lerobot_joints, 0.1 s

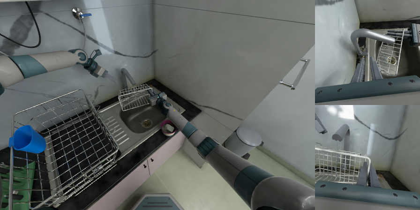R joints 38 4 -44 64 -50 -5 78, 858 73 971, 85 52 0, 52 -85 0, 5. L joints 97 45 -109 74 111 -45 -21, 821 304 1075, 43 -38 -81, -66 -75 0, 18. Torso joints 805. Base. Head 0 46. Camera 138 2 1531, 69 0 -72, 0 -100 0
{"right_j1.pos": 37.8, "right_j2.pos": 4.3, "right_j3.pos": -43.6, "right_j4.pos": 64.5, "right_j5.pos": -50.0, "right_j6.pos": -4.6, "right_j7.pos": 77.7, "right_grip.pos": 4, "left_j1.pos": 97.3, "left_j2.pos": 45.1, "left_j3.pos": -108.6, "left_j4.pos": 73.5, "left_j5.pos": 110.9, "left_j6.pos": -44.6, "left_j7.pos": -21.0, "left_grip.pos": 14, "t1.pos": 805.5, "forward.pos": 0.0, "left.pos": 0.0, "turn_left.pos": 0.0, "pan.pos": -0.1, "tilt.pos": 45.9}

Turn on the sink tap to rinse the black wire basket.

{"right_j1.pos": 37.6, "right_j2.pos": 3.0, "right_j3.pos": -43.1, "right_j4.pos": 63.7, "right_j5.pos": -50.4, "right_j6.pos": -4.2, "right_j7.pos": 77.3, "right_grip.pos": 0, "left_j1.pos": 97.3, "left_j2.pos": 45.2, "left_j3.pos": -108.6, "left_j4.pos": 73.6, "left_j5.pos": 110.9, "left_j6.pos": -44.5, "left_j7.pos": -20.9, "left_grip.pos": 14, "t1.pos": 805.5, "forward.pos": 0.1, "left.pos": -0.1, "turn_left.pos": 0.0, "pan.pos": -0.2, "tilt.pos": 45.9}
